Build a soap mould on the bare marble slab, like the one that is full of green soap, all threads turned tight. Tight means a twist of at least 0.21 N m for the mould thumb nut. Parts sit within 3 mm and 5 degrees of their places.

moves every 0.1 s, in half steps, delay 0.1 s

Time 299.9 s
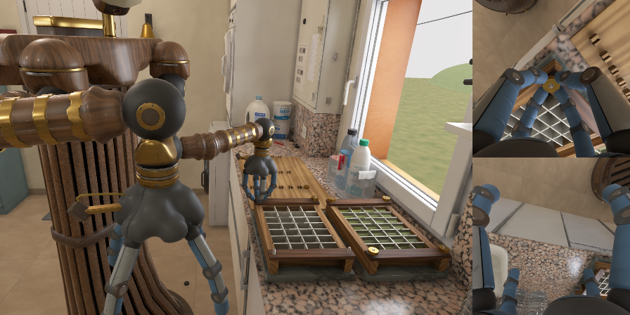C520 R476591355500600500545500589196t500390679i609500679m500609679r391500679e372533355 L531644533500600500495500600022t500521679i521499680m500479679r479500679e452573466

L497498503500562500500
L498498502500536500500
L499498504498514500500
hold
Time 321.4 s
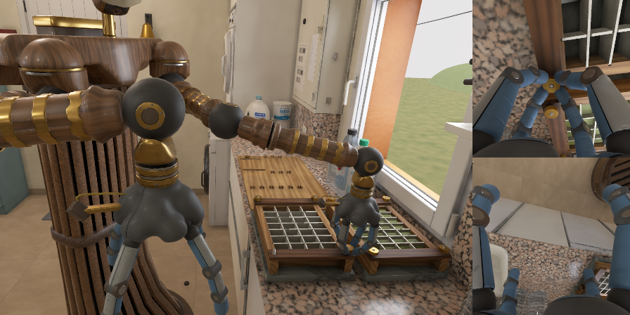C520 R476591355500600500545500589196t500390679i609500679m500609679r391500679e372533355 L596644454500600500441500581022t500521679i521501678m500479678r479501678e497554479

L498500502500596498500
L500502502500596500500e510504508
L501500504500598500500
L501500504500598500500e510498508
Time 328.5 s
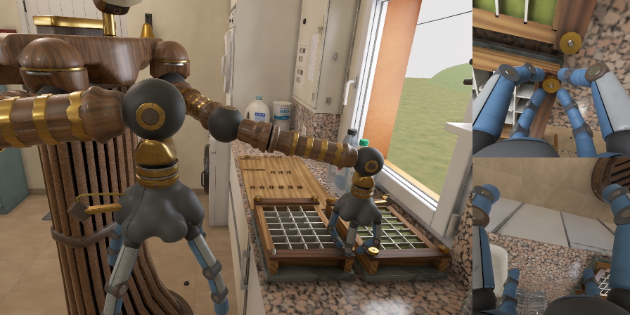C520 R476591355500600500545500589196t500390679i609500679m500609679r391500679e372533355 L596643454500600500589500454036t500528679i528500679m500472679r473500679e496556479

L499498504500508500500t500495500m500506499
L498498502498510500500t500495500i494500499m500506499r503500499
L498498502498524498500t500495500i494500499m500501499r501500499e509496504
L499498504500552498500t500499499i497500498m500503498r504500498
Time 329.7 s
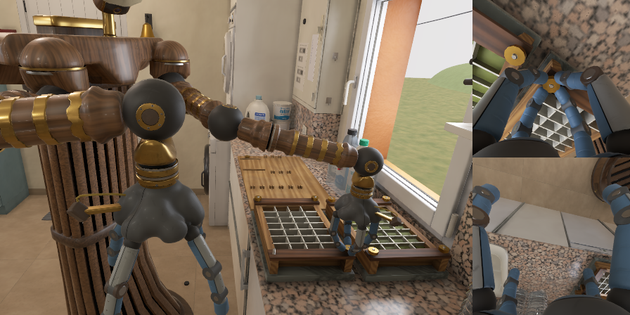C520 R476591355500600500545500589196t500390679i609500679m500609679r391500679e372533355 L596644454500600500487500401022t500521678i521500678m500479678r479501679e496555479

L499496504498530500500
L499496504498530500500e512498508
L499496504500530500500
L499496504500532500500
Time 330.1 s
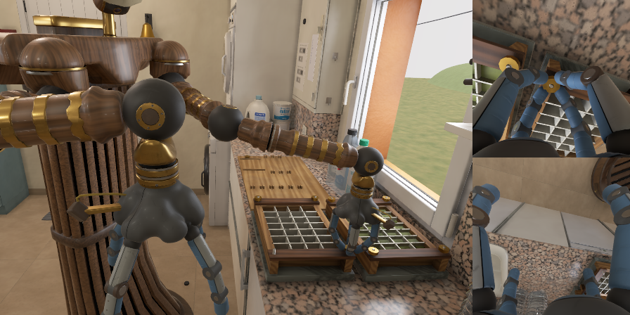C520 R476591355500600500545500589196t500390679i609500679m500609679r391500679e372533355 L596644454500600500463500407022t500521678i521500678m500479678r479501679e496555479

L499496504500554498500
L499496504500578498500e507500505
L499496504500592500500i486501493m500514493
L499496504500596500500
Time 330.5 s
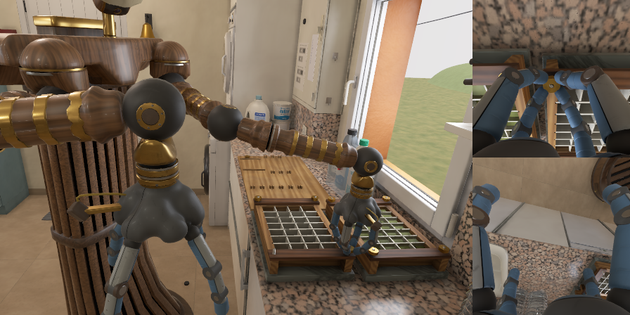C520 R476591355500600500545500589196t500390679i609500679m500609679r391500679e372533355 L596644454500600500429500430022t500521678i521500679m500479678r479501679e496554478

L499496504500596500500e512502508
L499496504500594500500
L499496504500594500500e512500508
L499496504500596500500
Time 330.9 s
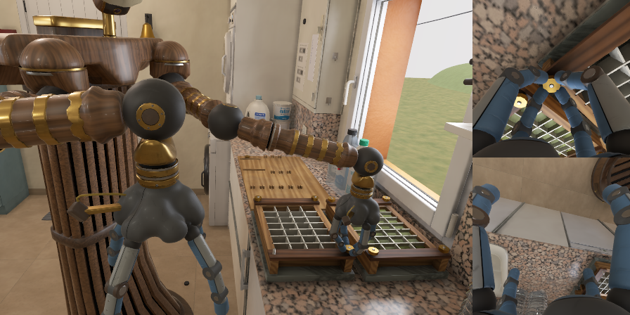C520 R476591355500600500545500589196t500390679i609500679m500609679r391500679e372533355 L596644454500600500400500494022t500522678i521500679m500479678r479501679e496554479

L499496504500596500500
L499496504500596500500e512500508
L499496504500596500500
L499496504500596500500
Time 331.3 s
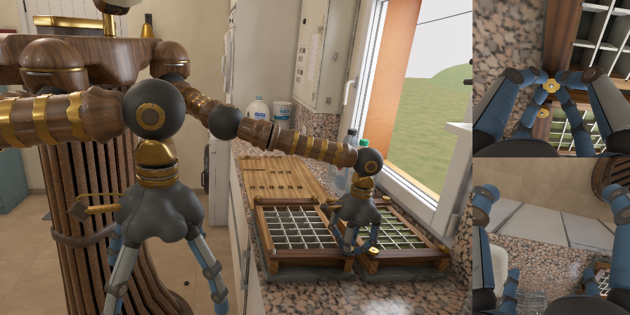C520 R476591355500600500545500589196t500390679i609500679m500609679r391500679e372533355 L596644454500600500422500562022t500521678i521500679m500479678r479501679e496554479

L499496504500596500500e512502508
L499496504500594500500
L499496504500594500500
L499496504500596500500e510498508
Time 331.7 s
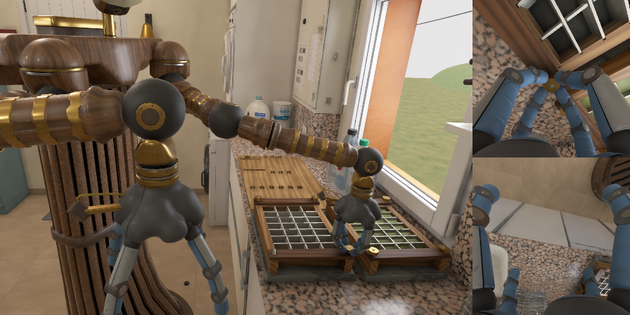C520 R476591355500600500545500589196t500390679i609500679m500609679r391500679e372533355 L596644454500600500482500598022t500521678i521500679m501479679r479501679e496553479

L499496504500596500500
L499496504500596500500
L499496504500596500500e512502508
L499496504500596498500
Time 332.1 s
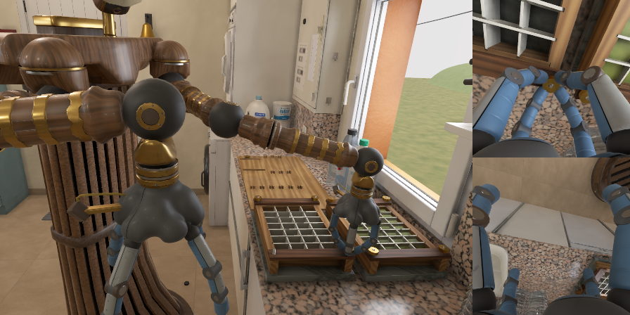C520 R476591355500600500545500589196t500390679i609500679m500609679r391500679e372533355 L596644454500600500552500585023t500521678i521500679m501479679r479500679e496553479

L499496504500592498500
L499496504500582500500e512502508
L499496504500568500500
L499496504500538500500
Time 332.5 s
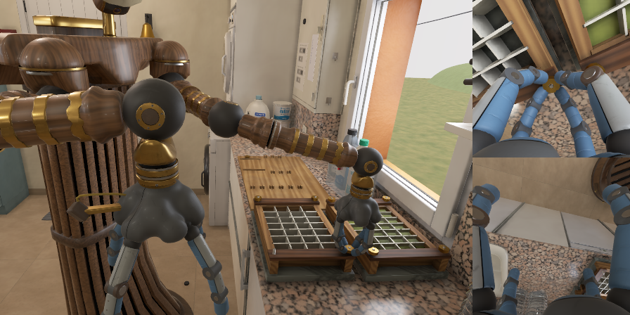C520 R476591355500600500545500589196t500390679i609500679m500609679r391500679e372533355 L596644454500600500594500533023t500521678i521500679m500479679r479500679e496552479

L498496502500512500500
hold
hold
L499496504500498498500t500493497i489501495m499510495r510498495
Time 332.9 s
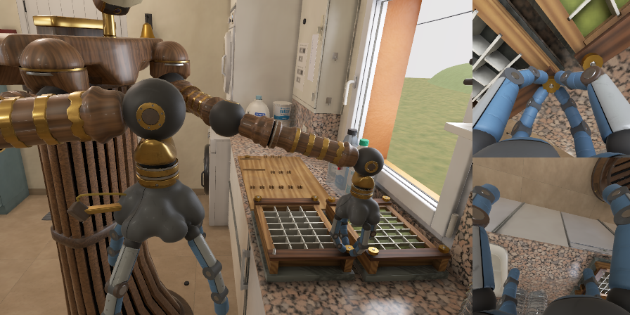C520 R476591355500600500545500589196t500390679i609500679m500609679r391500679e372533355 L596644454499600500599501516022t500521678i521500679m500479679r479500679e497552479

L499496504500494498500t500498499i497500499m500503499r503500499
L499496504500492500500t500501500i501500500m500499500r499500500
L498496502500486500500t500502500i501500500m500499500r499500500
L498498502500460500500i502500499m500499499r499500499
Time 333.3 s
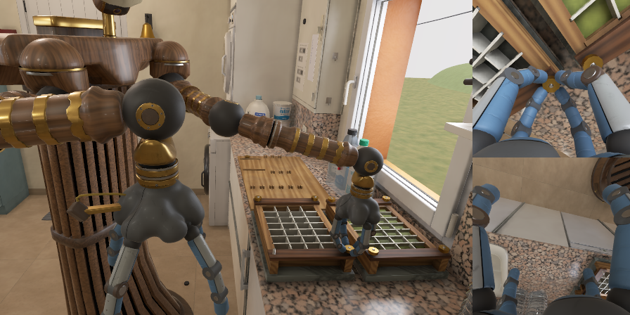C520 R476591355500600500545500589196t500390679i609500679m500609679r391500679e372533355 L597644454500600500598500521026t500522678i522500679m501477680r477500680e496552479

L498498502500434500500t500503499i502500499m500498499r498501499e510504508
L499498504500416500500t500503499i504500499m499496499r496501499
L498498502500408500500t500503500i504500500r496501500
L497500503500406500500r498500500e508508506
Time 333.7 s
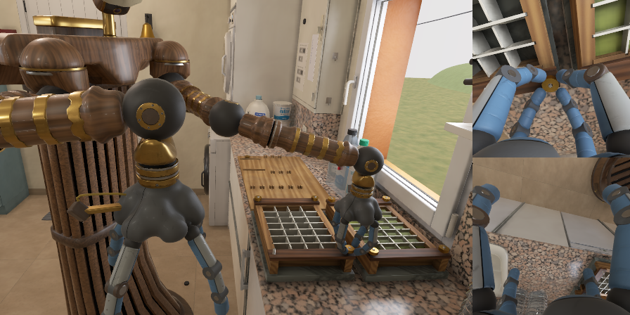C520 R476591355500600500545500589196t500390679i609500679m500609679r391500679e372533355 L597643454500600500574500567032t500525678i525500678m501474679r474501678e497552479

L497498503500404500500r499500500
L498496502500404500500
L499498504500404500500t500501500r499499500e510508508
L499498504500404500500
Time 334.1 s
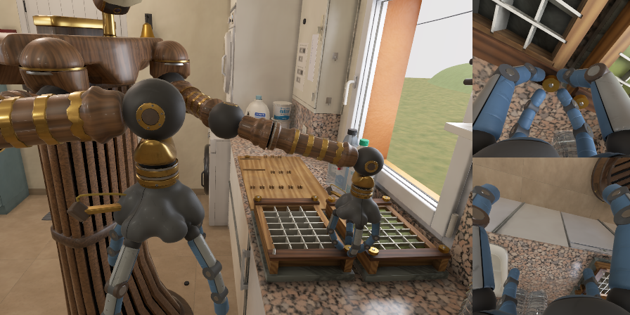C520 R476591355500600500545500589196t500390679i609500679m500609679r391500679e372533355 L596644454500600501511499599035t500526678i528500679m500472678r473501678e496553479

L498498502500406500500
L498498502500406500500t500501501e510506508
L498498502500404498500
L499498504500404498500
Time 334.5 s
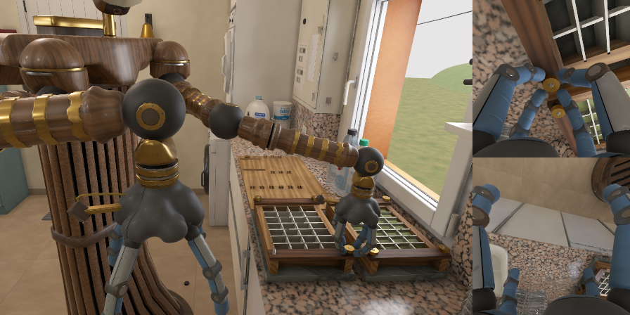C520 R476591355500600500545500589196t500390679i609500679m500609679r391500679e372533355 L597643454500600501443499582036t500528679i528500679m500472678r472500679e496553479

L497498505498406500500e508504506
L499498504498406500500
L499498504500404500500e510502508
L498500502500404500500
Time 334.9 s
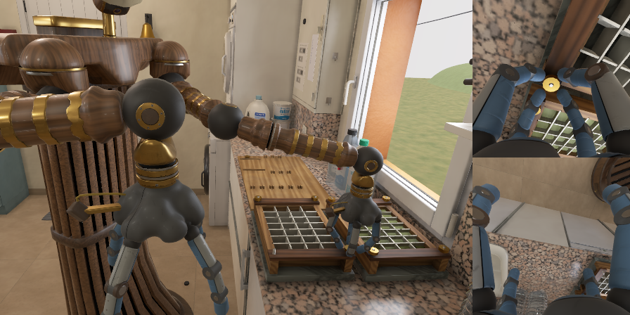C520 R476591355500600500545500589196t500390679i609500679m500609679r391500679e372533355 L596643454500600500403500523036t500528679i528500679m500472678r472500679e496554479

L498498502500404500500
L499498504500406500500e510504508
L499498504500406500500
L498498502500404500500
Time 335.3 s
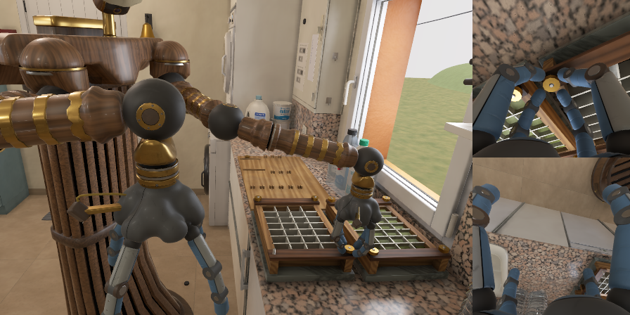C520 R476591355500600500545500589196t500390679i609500679m500609679r391500679e372533355 L597643454500600500412500453036t500528679i528500679m500472678r472500679e496554479

L497498503500404498500e505508503
L497498503500406498500
L498496502498406500500
L499500504500404500500e514504509
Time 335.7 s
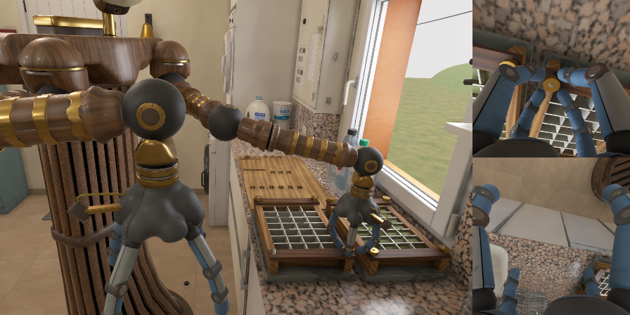C520 R476591355500600500545500589196t500390679i609500679m500609679r391500679e372533355 L596643454500600500465500406036t500528679i528500679m500472678r472500679e496555478

L499498504500404500500
L498496502500406500500
L497498505500406500500e508506506
L498498502500404498500
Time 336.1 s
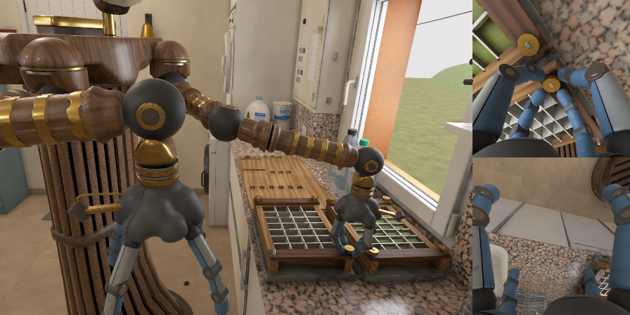C520 R476591355500600500545500589196t500390679i609500679m500609679r391500679e372533355 L596644454499600500536501407036t500528679i528500679m500472678r472500679e496555479

L498498502500416498500
L497498505500438500500e510502506
L499498504500456500500
L500498502500462500500
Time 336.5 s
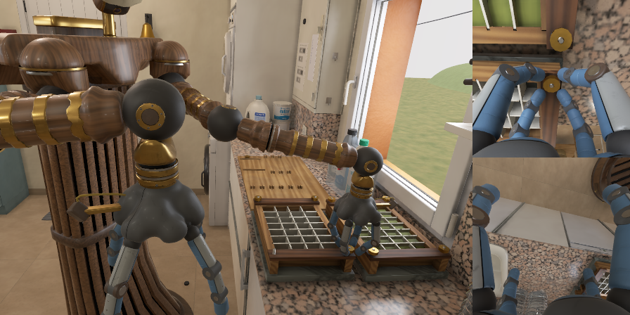C520 R476591355500600500545500589196t500390679i609500679m500609679r391500679e372533355 L596643454500600500580500440036t500528679i528500679m500472678r472500679e496555479

L498498502500470500500
hold
hold
hold
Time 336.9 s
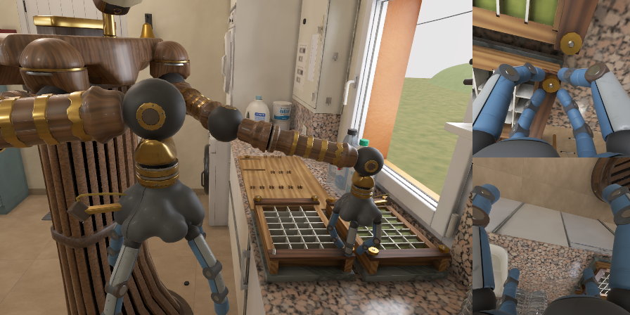C520 R476591355500600500545500589196t500390679i609500679m500609679r391500679e372533355 L597643454500600500589500455036t500528679i528500679m500472678r472500679e496555479

Lt500494500i495500500m500504500r504500500
L499498504500504500500
L499500504500510500500t500494500i495500500m500504500r504500500
L499500504500516500500t500494500i495500500m500505500r505500500
L497498503498540500500t500499500i495500500r505500500e510500506
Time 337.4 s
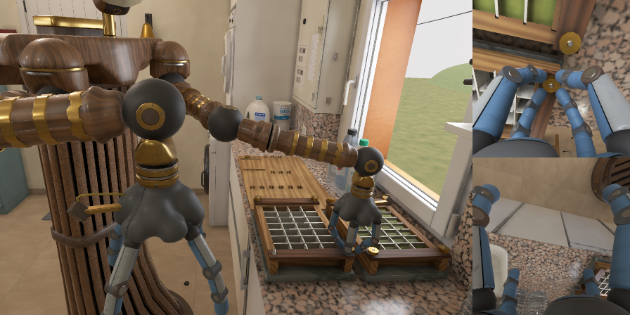C520 R476591355500600500545500589196t500390679i609500679m500609679r391500679e372533355 L597644454500600501588500452027t500523679i523500679m500476679r475500679e496556479

L497498503498568500500i494500500m500499500r500501500
L497498503500584500500t500495498i496500498m500504498r504500498e508502506
L499498504500592500500t500490496i490501494m501509495r509499495
L498498502500596500500t500487494i486501491m500515493r515498492e512502508
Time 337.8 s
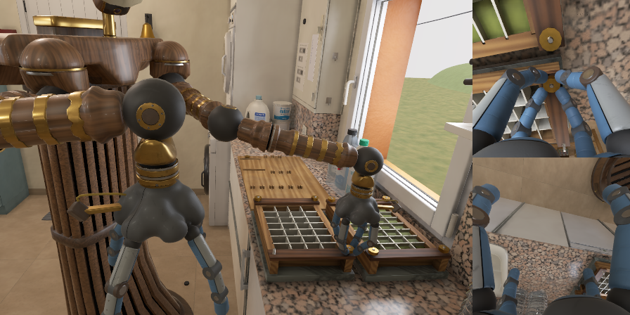C520 R476591355500600500545500589196t500390679i609500679m500609679r391500679e372533355 L597643454500600500558500418026t500522680i521499680m500477679r476501679e496555479

L497498505500596500500t500488493i485502491m500515492r515499492
L497496505500594500500i486502492m500514493
L497496505500594500500e508502506
L497496505500596500500
